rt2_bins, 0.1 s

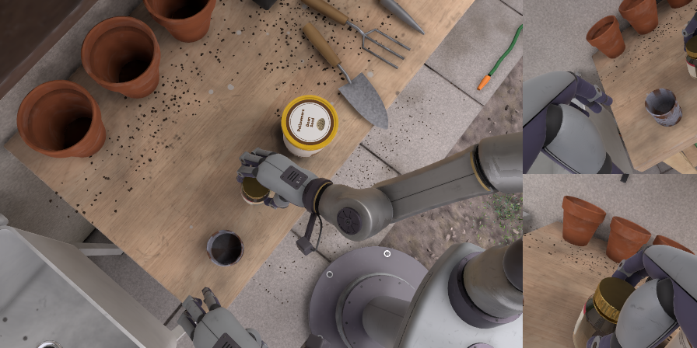R 571 -123 94, 34 15 -93, 90 -34 28, 57, tips 16 13 137, 26 86 138, 5 87 138, -15 82 134. L 503 115 213, 0 0 -100, -97 23 0, 106, tips 17 12 136, 28 -115 137, 5 -116 138, -18 -116 134. Camera 499 6 975, 8 -18 -98, -91 -42 0

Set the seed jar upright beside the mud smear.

0 122 126 122 128 128 127 154 128 128 128 128 128 128 128 128 128 128 128 128 128 128 128 128 128 128 0 128 128 128 128 128 128 128 128 128 128 128 128
